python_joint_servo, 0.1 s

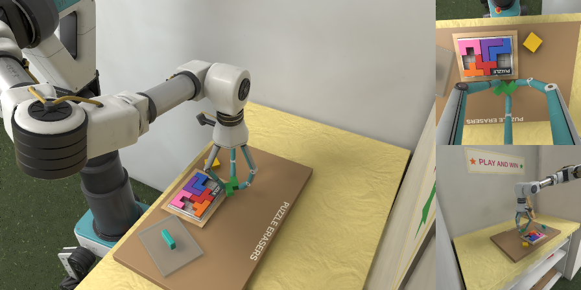R joints 89 33 -103 115 82 -78 33, 510 -51 73, 0 1 -100, 64 77 1, 39, tips 0 -26 199, 22 13 200, -22 13 200. Torso joints 376. Camera 785 -675 800, -33 67 -66, 91 41 -4
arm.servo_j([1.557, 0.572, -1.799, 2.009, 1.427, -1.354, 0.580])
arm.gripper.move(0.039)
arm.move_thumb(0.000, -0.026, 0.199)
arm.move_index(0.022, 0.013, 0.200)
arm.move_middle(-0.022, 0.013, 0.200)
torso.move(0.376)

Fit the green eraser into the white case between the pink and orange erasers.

arm.servo_j([1.570, 0.717, -1.846, 2.195, 1.375, -1.349, 0.186])
arm.gripper.move(0.024)
arm.move_thumb(0.000, -0.022, 0.198)
arm.move_index(0.016, 0.009, 0.198)
arm.move_middle(-0.016, 0.009, 0.198)
